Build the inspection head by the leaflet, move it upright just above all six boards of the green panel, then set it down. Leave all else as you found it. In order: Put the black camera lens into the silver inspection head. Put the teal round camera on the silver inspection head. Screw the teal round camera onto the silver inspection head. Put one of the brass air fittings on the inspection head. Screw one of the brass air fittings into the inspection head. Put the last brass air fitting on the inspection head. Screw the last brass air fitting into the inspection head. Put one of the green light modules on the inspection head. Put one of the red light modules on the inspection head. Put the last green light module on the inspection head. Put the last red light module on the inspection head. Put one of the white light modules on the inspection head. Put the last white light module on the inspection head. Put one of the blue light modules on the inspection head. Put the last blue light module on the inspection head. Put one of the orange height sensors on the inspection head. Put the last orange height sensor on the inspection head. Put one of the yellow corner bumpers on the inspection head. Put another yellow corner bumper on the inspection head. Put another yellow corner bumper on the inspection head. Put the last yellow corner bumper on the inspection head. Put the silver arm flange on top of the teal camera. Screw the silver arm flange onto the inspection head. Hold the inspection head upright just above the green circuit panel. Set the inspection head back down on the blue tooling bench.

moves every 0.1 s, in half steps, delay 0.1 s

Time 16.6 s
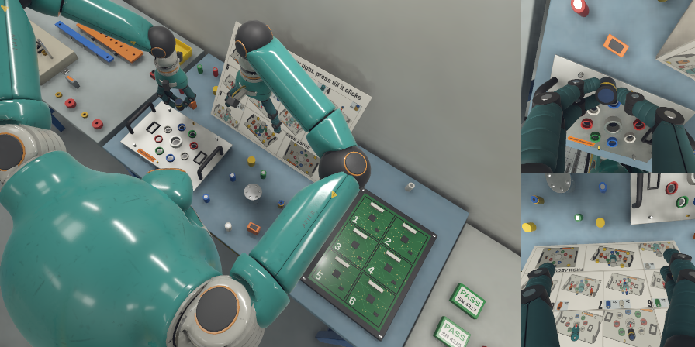C564 R497673376499600500419500559126t500425646i512574647m488574647e540634318 L440703405499600503597502475017t500517644i512483646m488483646e379603398

L488516405
L494522438
L497516469
hold
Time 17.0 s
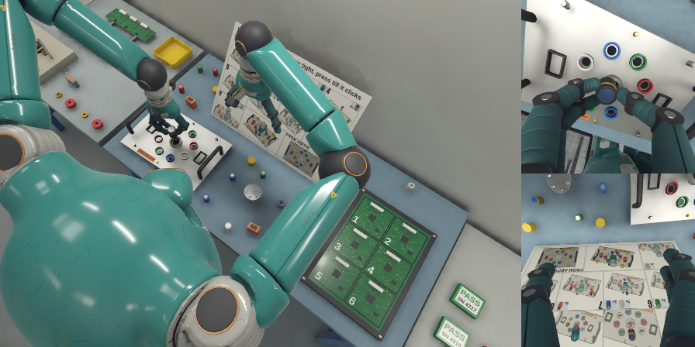C564 R497673376499600500419500559126t500425646i512574647m488574647e540634318 L438706384498600502597502474016t500517644i512483646m488483646e380603399

hold
hold
L504502499500500502500
L509504495
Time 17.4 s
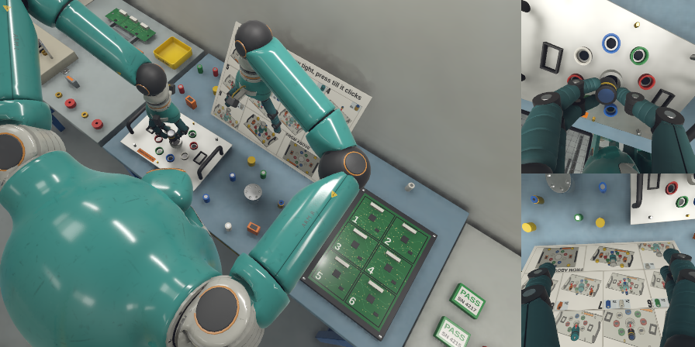C564 R497673377500600500419500559126t500425646i512574647m488574647e540634318 L438707383498600502597502474016t500517644i512483646m488483646e381603399

L507506497
L504508499
L502508498
L500510500
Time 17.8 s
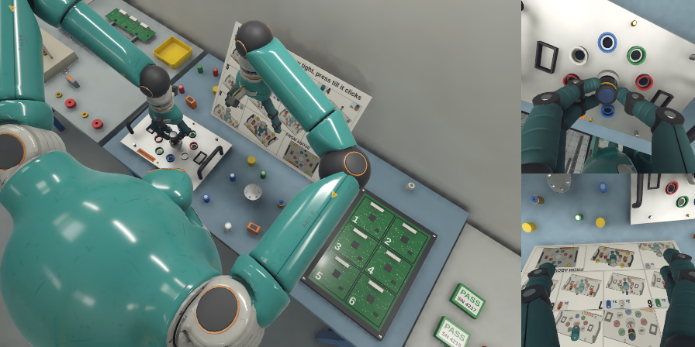C564 R497673377499600500419500559126t500425646i512574647m488574647e540634318 L439708383498600502597503474016t500517644i512483646m488483646e384604399

L500512500
L500514500
L500514500
L500510500
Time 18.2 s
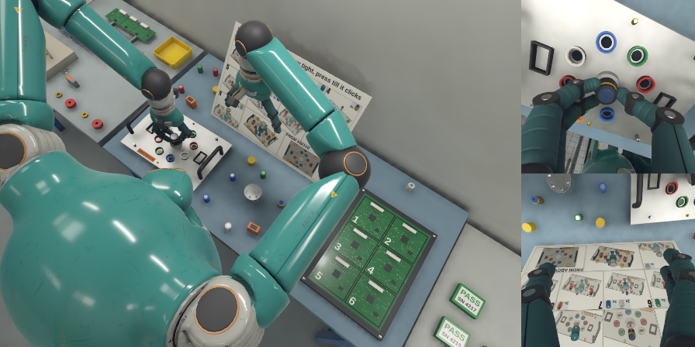C564 R497673377499600500419500559126t500425646i512574647m488574647e540634318 L439710382498600502597503474016t500517644i512483646m488483646e385605400

L500506500
L500506500
hold
hold
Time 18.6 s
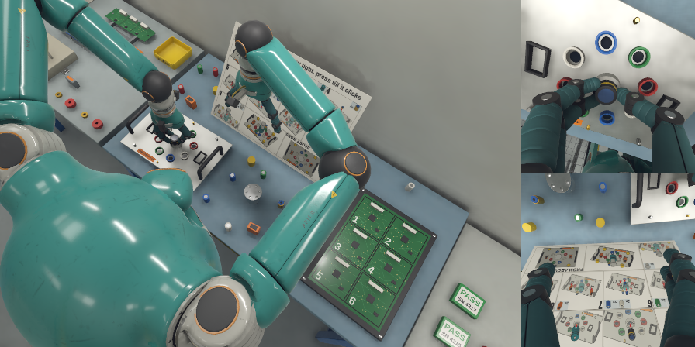C564 R497673376500600500419500559126t500425646i512574647m488574647e540634318 L439712382498600502597503474016t500517644i512483646m488483646e386607401

R520482491t500504500i500496500m500496500e517474485 Lt500491497i500509497m500508497
R544462481t500512500i500488500m500488500e532442467 Lt500497499i500503499m500503499
R566442471m500489500e541418448 L500500500t500501500i500499500m500499500
R579430463t500510499i500490499m500490499e541414436 Lt500502500i500498500m500498500
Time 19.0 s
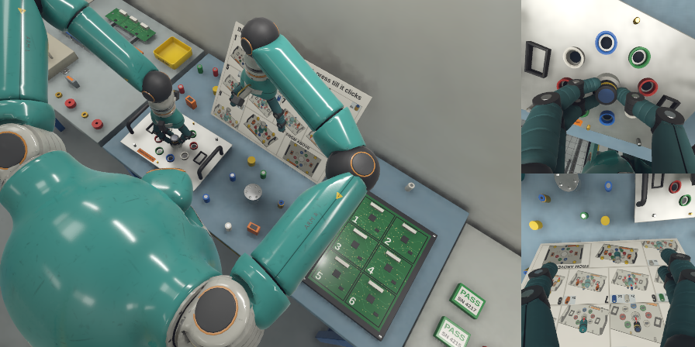C564 R502669375500600500419500559120t500431646i512568647m488568647e543628315 L439712382498600502597503474017t500517645i512483646m488483646e386607401

R586422460t500507500i500489500m500490500e538426433 L500498500t500503500i500497500m500497500
R586424460t500506500i500489500m500489500e529442436 L500492500t500500499i500499500m500499500
R586430460t500506500i500488500m500488500e523444437 L500468498t500504500i500495500m500495500
R579434463t500506500i500489500m500489500e516448442 L508442491t500514500i500487500m500487500e489464484
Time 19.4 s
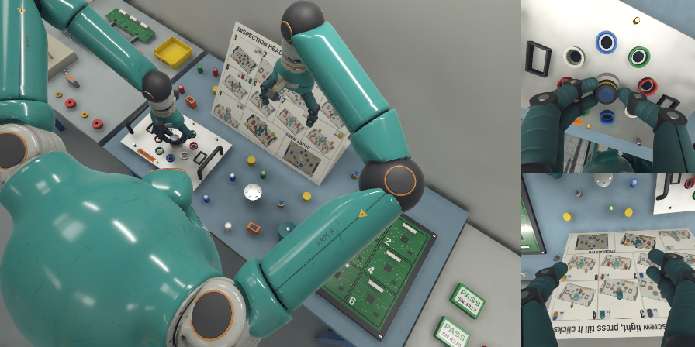C564 R520653366499600500419500559095t500442646i512554647m488554647e551612301 L439712382497600502597503474022t500520644i512480646m488480646e385606401

R564460470t500507500i500495500m500496500e513474458 L524434466t500521501i500480500m500480500e515456482
R544482479t500508500i500495500m500495500 L547434441
R524496488t500509500i500496500m500496500 L564450422i500490500m500490500
R509500497t500499500i500498500m500498500 L572474411t500504500
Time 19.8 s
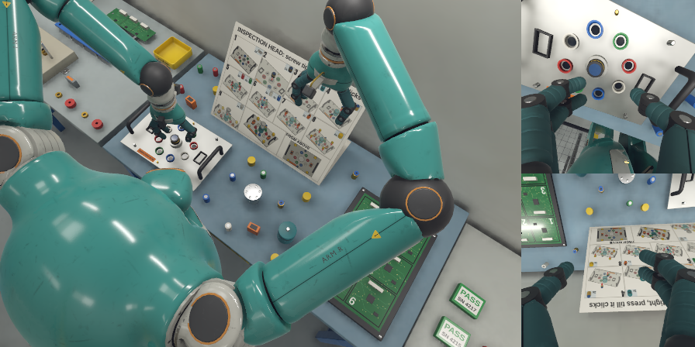C564 R534643360499600500419499559078t500450646i512544647m488545647e555605291 L445698375498600502597502474057t500538645i512463646m488463646e388597397

Rt500509499i500490499m500490499 L575490405e624480474
Rt500503500i500499500m500498500 L577498405e623484466
Rt500503500 L580500408498498498500e619494457
Rt500501500m500503500 L586500413e612502452
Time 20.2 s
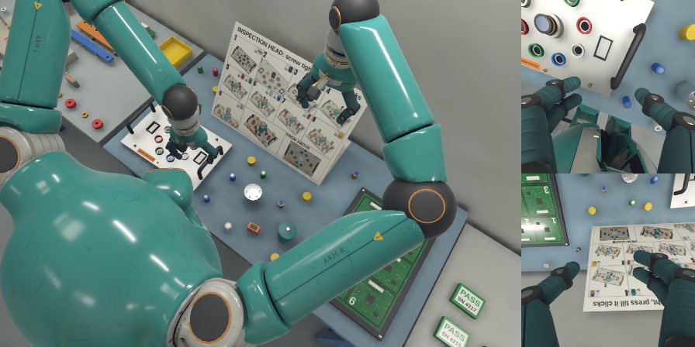C564 R535643359500600500419500559063t500457645i512538646m488538646e555606291 L461694355498600502597503474065t500542645i512460646m488460646e414593391

Rt500501500 L591500418e604510447
L595500421e597516443
L598502425498498498500e587520442
L601504430e581526441
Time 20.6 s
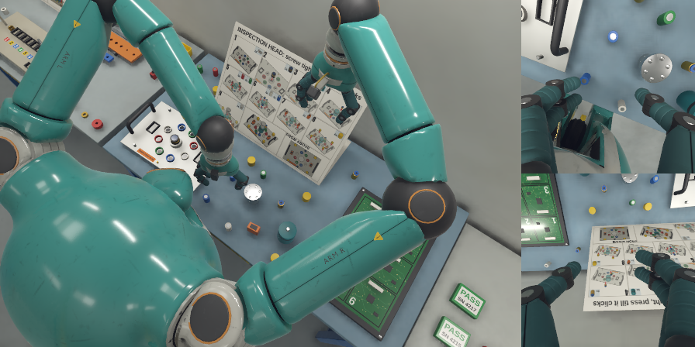C564 R535643359500600500419500559066t500458646i512541647m488541646e555605290 L481694337498600502597502475065t500542645i512459646m488460646e438594379

L602502434
L604506436498500498500
L604516438
L594526445
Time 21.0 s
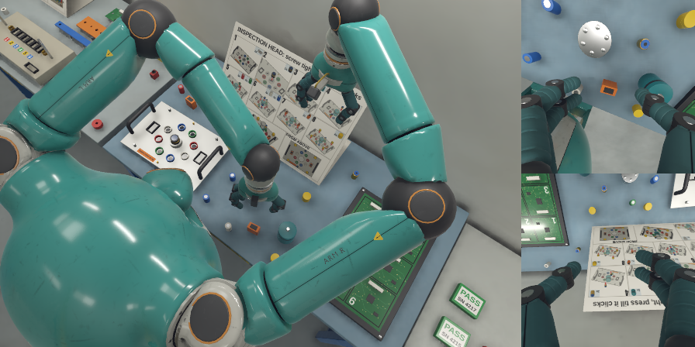C564 R535643359500600500419500559066t500458646i512541647m488541646e555606291 L504695322498600500597502476065t500542645i512459646m488460646e455602366

L569536461
L540540478501500496500
L515526492
L504508499
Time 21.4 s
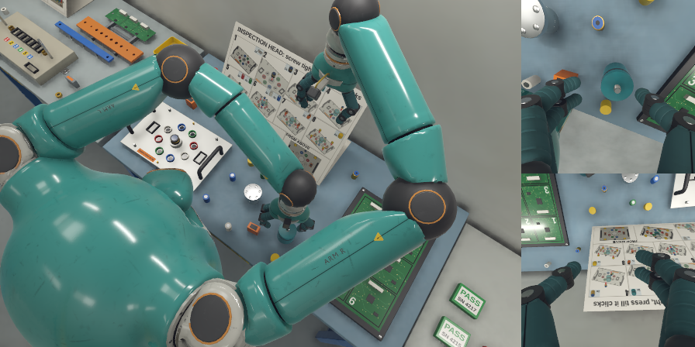C564 R535643359500600500419500559066t500458646i512541647m488541646e555605291 L519702313499600500597501476065t500542645i512459646m488460646e466613354

hold
hold
L506504499
L511508496
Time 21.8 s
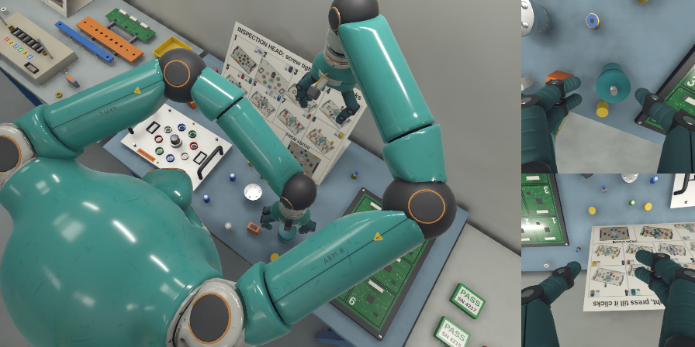C564 R535643359500600500419500559066t500458646i512541647m488541646e555605291 L520703312500600500597500476065t500542645i512459646m488460646e466613354

L509512495
L504516499
L502522498498500500500
L502526498t500496500i500504500m500504500
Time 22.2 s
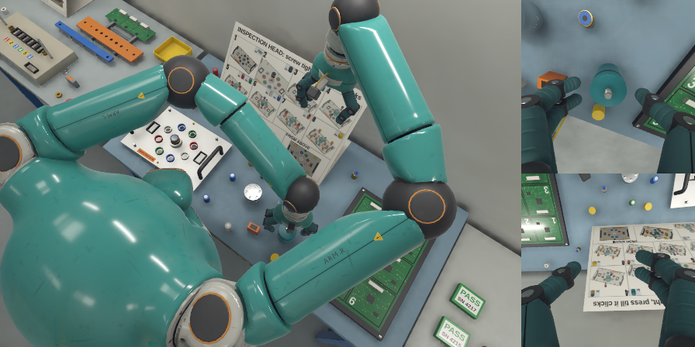C564 R535643359500600500419500559066t500458646i512541647m488541646e555605291 L521706312500600500597500476065t500542645i512459646m488460646e467616352

L502522500t500488500i500512500m500512500
L500516500t500488500i500512500m500512500
L500510500t500488500i500512500m500512500
Lt500498500i500502500m500502500
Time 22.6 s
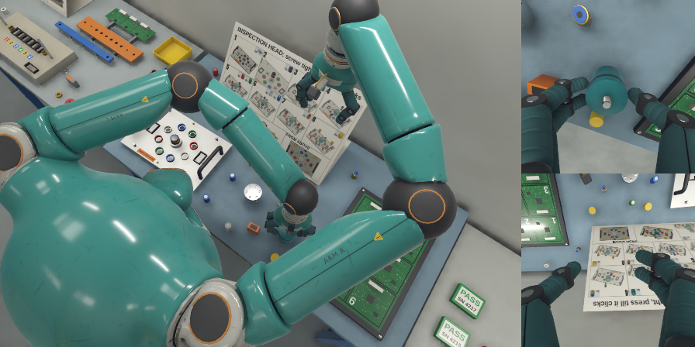C564 R535643359500600500419500559066t500458646i512541647m488541646e555606291 L522711312500600500597500476044t500531645i512470646m488470646e468619352

Lt500489497i500507498m500508498
Lt500479493i500516496m500517496
Lt500472489i500521493m500522493
hold
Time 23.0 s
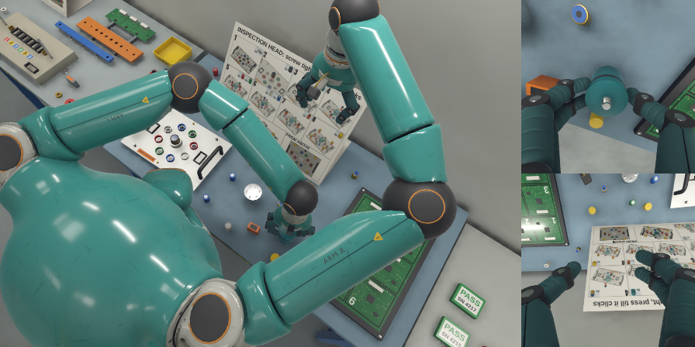C564 R535643359500600500419500559066t500458646i512541647m488541646e555606291 L522711312500600500597500476039t500528645i512472646m488471646e468619352

L500496500500498500500t500472489i500522493m500523493
L496472501500492500500
L491444507500484500500
L474424524500468500500
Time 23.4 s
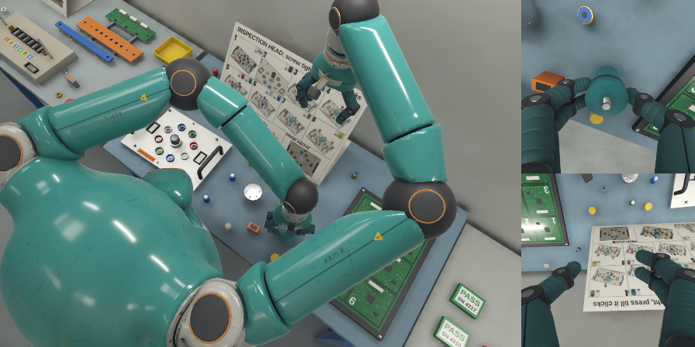C564 R535643359500600500419500559066t500458646i512541647m488541646e555606291 L521707312500600500598500481039t500528645i512472646m488472646e468617352

L453418541500454500500
L433430560500444500500e439412549
L419448570500436502500e428418553
L413464572500428502500
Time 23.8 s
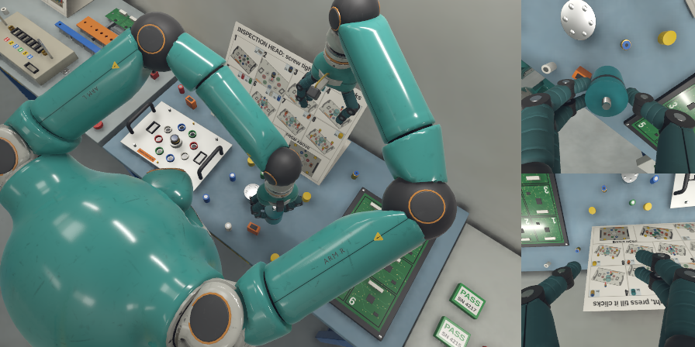C564 R535643359500600500419500559066t500458646i512541647m488541646e555605290 L510691322501600500599499517039t500528645i512472646m488472646e458601361

R500502500 L412478574500426502500
L415486573500426502500
L419492571500426502500
L419496570502426502500
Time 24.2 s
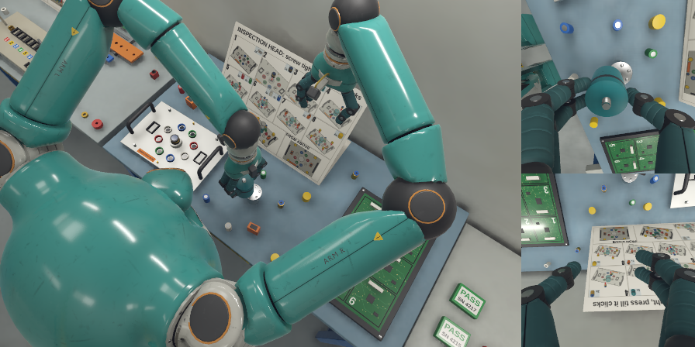C564 R535643359500600500419500559066t500458646i512541647m488541646e555606290 L491687338501600499575500566039t500528645i512472646m488472646e441587371

L420500568502426502500
L420502568500426502500
L419502571500426500500
L415502573500426500500e419472511
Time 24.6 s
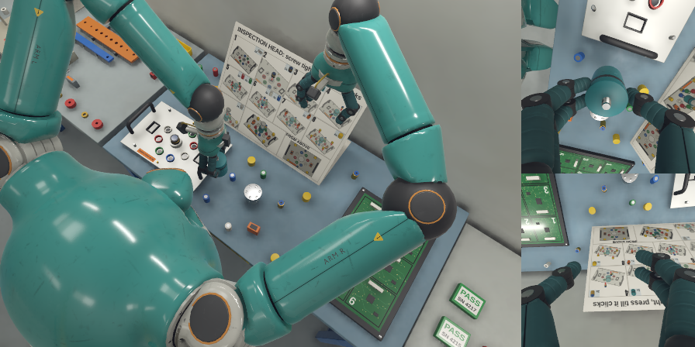C564 R535643359500600500419500559066t500458646i512541647m488541646e555606290 L473687353501600499528500596039t500528645i512472646m488472646e424580376

L412502574500428502500e411488521
L412504574500432502500e390520548
L412508576500436502500e372550563
L412520574500444502500e368570561
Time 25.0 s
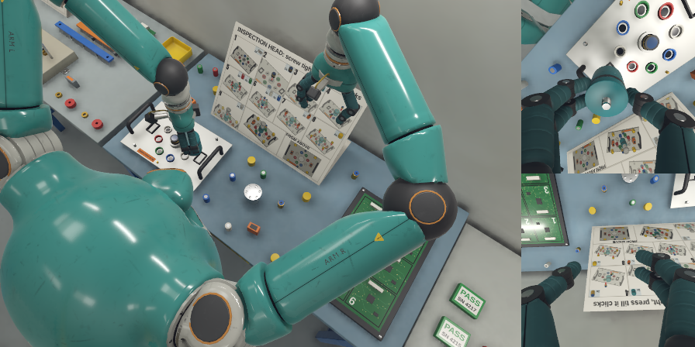C564 R535643359500600500419500559066t500458646i512541647m488541646e555606290 L454688369501600499475501597039t500528645i512472646m488472646e403578383

L420532568502456502500e380578549
L445538550502472500500e419572533
L471538528502488500500e462550522
L488524512502496500500e488524510
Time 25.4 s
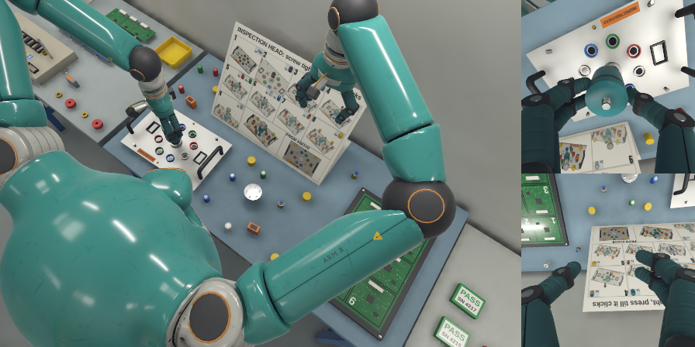C564 R534643359500600500419500559066t500458646i512541647m488541646e555606291 L438695382501600499448501585039t500528645i512472646m488472646e378594394

Le497510504
hold
hold
hold
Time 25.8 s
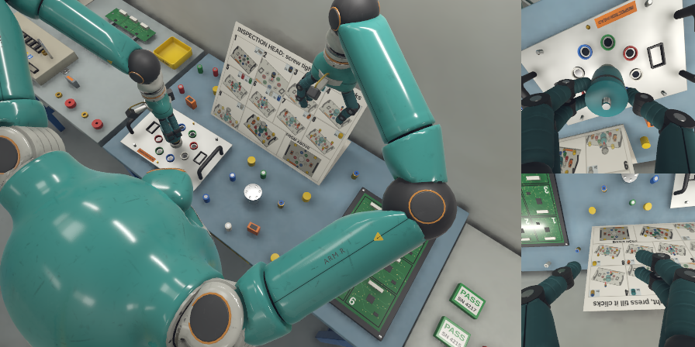C564 R535643359500600500419500559066t500458646i512541647m488541646e555605290 L437697383501600500447500585039t500528645i512472646m488472646e376597395

Le491520507
Le484534511
L500500500e482540513
Le482544513
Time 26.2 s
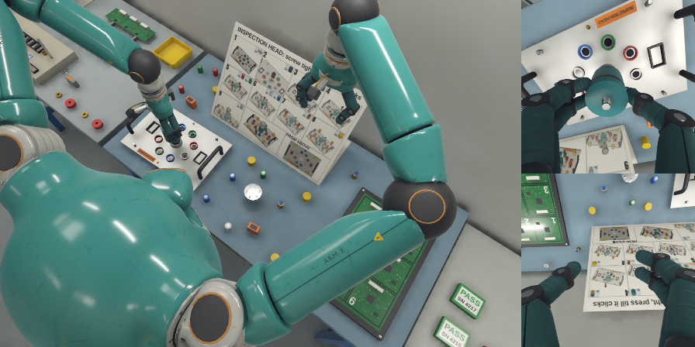C564 R535643359500600500419500559066t500458646i512541647m488541646e555606291 L438697383500600500447500585039t500528645i512472646m488472646e374601396

Le482544511
Le484540509
Le488540508
Le488542508
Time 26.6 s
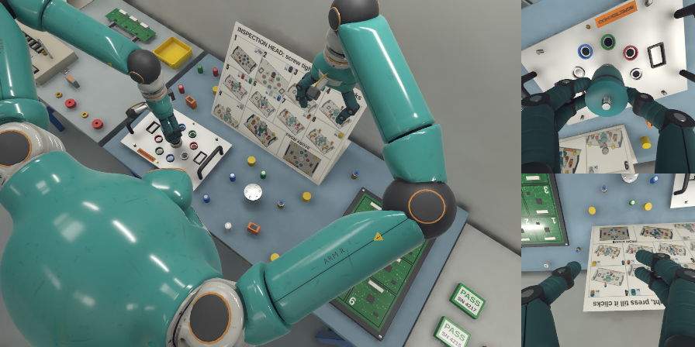C564 R535643359500600500419500559066t500458646i512541647m488541646e555606290 L438697383500600500447500585039t500528645i512473646m488472646e370610399

Le488542508
Le489540506
Le489542506
Le493544505
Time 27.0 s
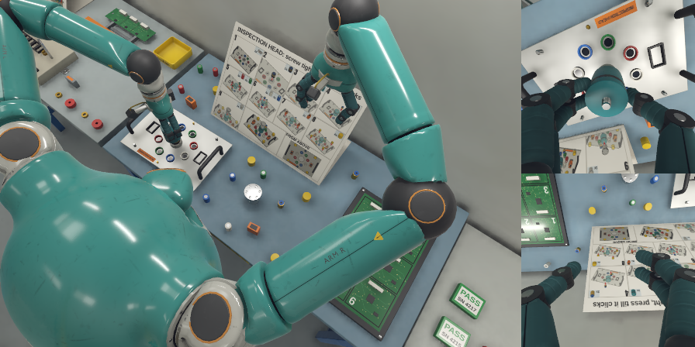C564 R535643359500600500419500559066t500458646i512541647m488541646e555606291 L438697383500600500447500585039t500528645i512473646m488472646e368619401

Le495546505
Le495534503
hold
hold
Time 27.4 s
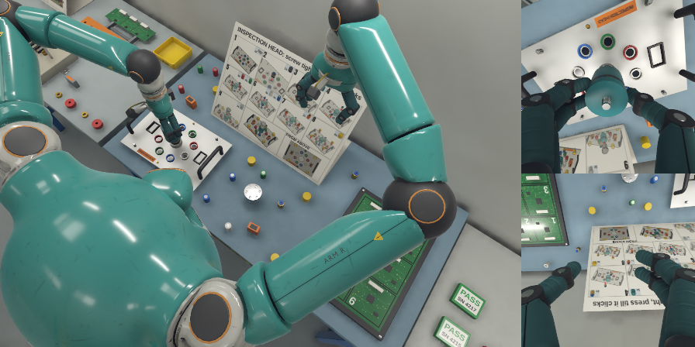C564 R535643359500600500419500559066t500458646i512541647m488541646e555606291 L437697383500600500447500585039t500528645i512473646m488472646e366628402

hold
hold
hold
L502504500
L502510500
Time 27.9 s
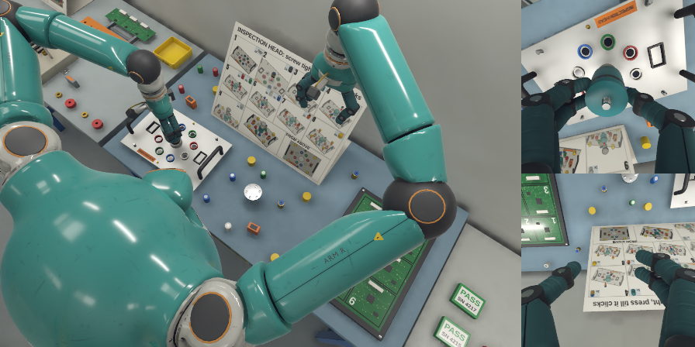C564 R535643359500600500419500559066t500458646i512541647m488541646e555606291 L438697383500600500447500585039t500528645i512473646m488472646e366628402

L502512500500500498500
L502512500
L500516500
L500520500
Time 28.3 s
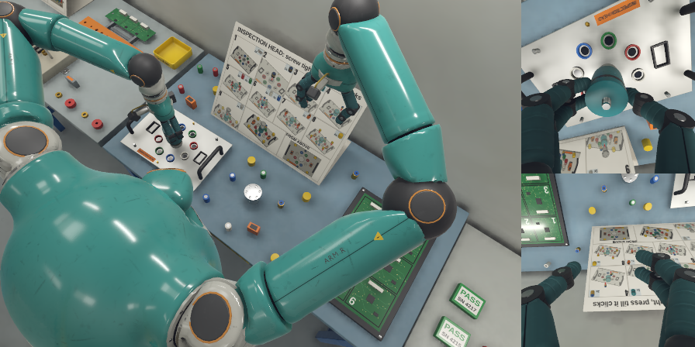C564 R535643359500600500419500559066t500458646i512541647m488541646e555606291 L438700383501600500447501585039t500528645i512472646m488472646e366630402

L500522500
L498520498
L500514500
L500510500
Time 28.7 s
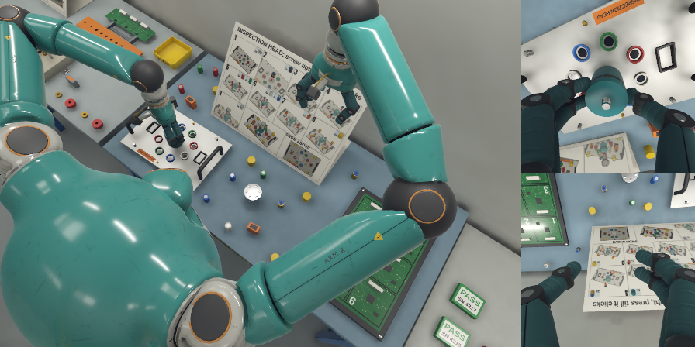C564 R535643359500600500419500559066t500458646i512541647m488541646e555606291 L438705383501600500447501585039t500528645i512472646m488472646e366632402

L500508500
L500506500500508500500
L502506500500550500500
L502506500500594500500
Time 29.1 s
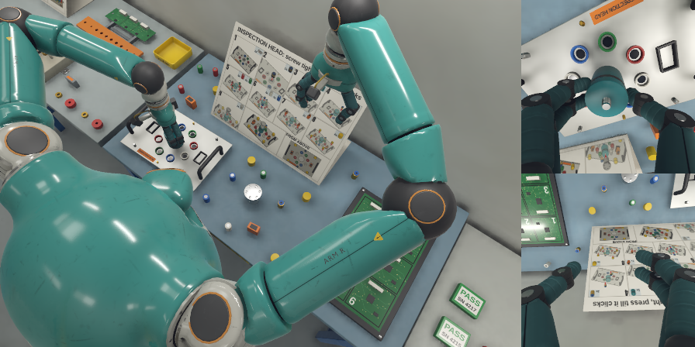C564 R535643359500600500419500559066t500458646i512541647m488541646e555606291 L438706383501600500453500588038t500528645i512473646m488472646e367633402

L502506500500614500500
L504506501500618502500e510498502
L504506499500618502500
L502506498500620500500
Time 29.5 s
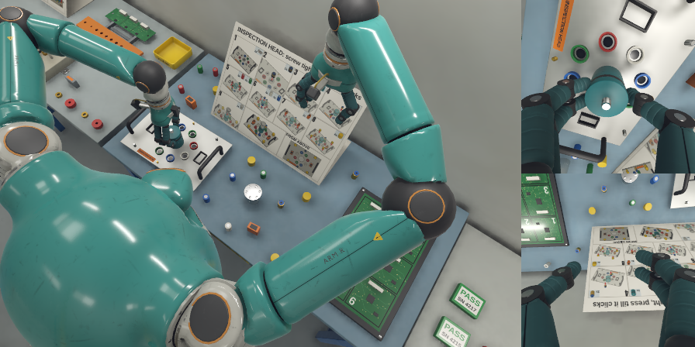C564 R535643359500600500419500559066t500458646i512541647m488541646e555606291 L438706383500600499534501594038t500528645i512472646m488472646e367633402

L502508498500620500500
L503506496502618500500e508498503
L503506496502618500500
L503506496500620500500
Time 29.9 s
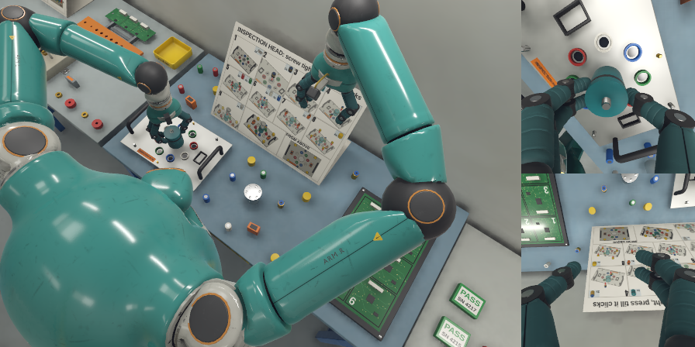C564 R535644359500600500419500559066t500458646i512541647m488541646e555606291 L439706383499600500594501534038t500528644i512472646m488472646e369633403

L501506496500620500500t500473490m500524492
L501508496500620498500e500496500
L501508496498618500500e498494502
L498506498498618500500e500498500
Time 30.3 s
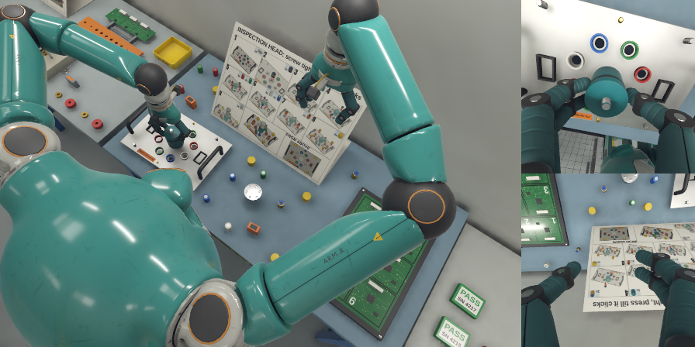C564 R535643359500600500419500559066t500458646i512541647m488541646e555606290 L439706383500600501585501448038t500528644i512472646m488472646e369632403

L498506498500620500500
L498508498500620500500
L498508498500620500500
L498506498498618500500e500494498
